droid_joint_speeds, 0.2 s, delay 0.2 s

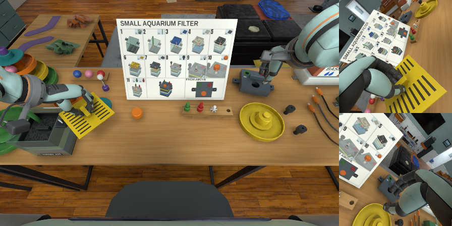R joints 90 90 -79 136 92 -92 115, 429 -266 231, 1 0 -100, 97 -26 1, 24, tips 12 21 104, 20 57 105, 5 58 105. L joints 70 106 -71 146 94 -44 34, 339 233 187, 0 -1 -100, -73 68 -1, 7, tips 13 -31 105, 21 -50 106, 5 -50 105. Torso joints 353. Base. Head 0 54. Camera 105 1 542, 54 0 -84, 0 -100 0

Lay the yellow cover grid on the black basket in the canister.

[0.00, -0.01, 0.00, -0.01, 0.00, 0.00, 0.00, 0.70, 0.000, 0.000, 0.000, 0.000, 0.000, 0.000, 0.000, 0.000, 0.000, -0.19, 0.62, -0.15, -0.15, -0.06, 0.28, 0.11, 1.00, 0.000, 0.000, 0.000, 0.000, 0.000, 0.000, 0.000, 0.000, 0.000, 0.000, 0.000, 0.000, 0.00, 0.00, 0.00]
